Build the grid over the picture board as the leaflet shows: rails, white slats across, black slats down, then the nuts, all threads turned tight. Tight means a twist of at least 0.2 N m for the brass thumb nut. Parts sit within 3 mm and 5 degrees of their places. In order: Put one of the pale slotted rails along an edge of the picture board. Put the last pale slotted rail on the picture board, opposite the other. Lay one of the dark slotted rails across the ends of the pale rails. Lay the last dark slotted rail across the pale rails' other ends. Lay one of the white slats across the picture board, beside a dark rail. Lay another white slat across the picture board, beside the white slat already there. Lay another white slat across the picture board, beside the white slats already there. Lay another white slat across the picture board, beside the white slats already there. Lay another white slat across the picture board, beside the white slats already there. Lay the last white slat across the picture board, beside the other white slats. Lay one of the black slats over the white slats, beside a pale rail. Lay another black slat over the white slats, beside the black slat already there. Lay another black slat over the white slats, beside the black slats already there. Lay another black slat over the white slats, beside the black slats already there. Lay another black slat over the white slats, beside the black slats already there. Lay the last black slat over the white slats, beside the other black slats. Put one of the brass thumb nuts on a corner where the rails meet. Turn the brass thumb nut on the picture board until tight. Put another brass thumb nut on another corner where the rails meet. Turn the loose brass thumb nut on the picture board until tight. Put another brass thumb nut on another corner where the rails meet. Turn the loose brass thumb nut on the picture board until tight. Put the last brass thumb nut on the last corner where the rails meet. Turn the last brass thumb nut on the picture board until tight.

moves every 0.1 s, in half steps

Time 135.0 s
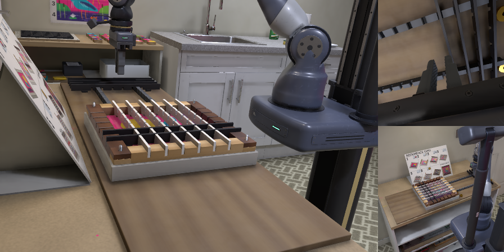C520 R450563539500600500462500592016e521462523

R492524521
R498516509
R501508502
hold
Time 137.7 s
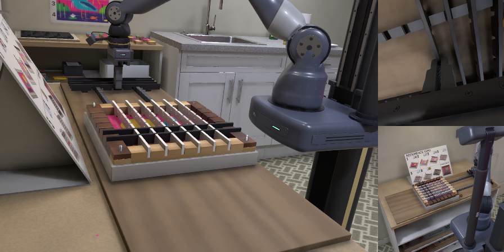C520 R448576542499600500462500592004e516468525

hold
hold
R502470499
R505440494
R512420476
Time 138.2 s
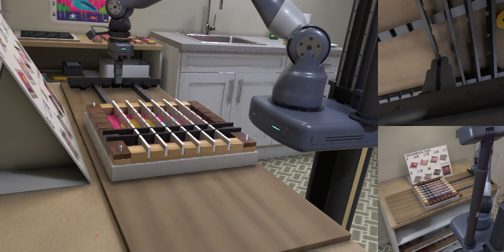C520 R449569541499600500462499592004e519465524

R521420452
R532440426
R542470408
R546490401
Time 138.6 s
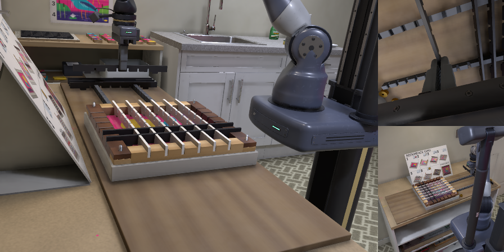C520 R455557526499600500462499592004e528455516

R545496399
R545498399
R543498400
R544500402
